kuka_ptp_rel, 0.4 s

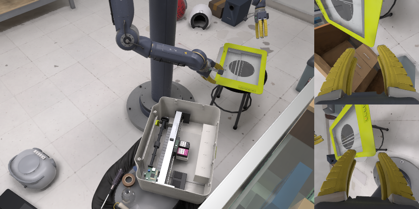R joints 15 9 -67 76 -143 46 15, 331 162 87, 0 68 -73, 28 -70 -66, 57. L joints -29 60 -37 62 19 38 89, 181 647 88, 65 -20 -73, -59 47 -65, 57. Camera 1053 -605 1031, -56 30 -77, 47 88 0

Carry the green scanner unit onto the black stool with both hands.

R: PTP_REL {A1 -0.04, A2 -0.27, A3 -0.02, A4 0.02, A5 -0.45, A6 0.14, A7 0.32}
R: GRIP(56.3)
L: GRIP(55.9)
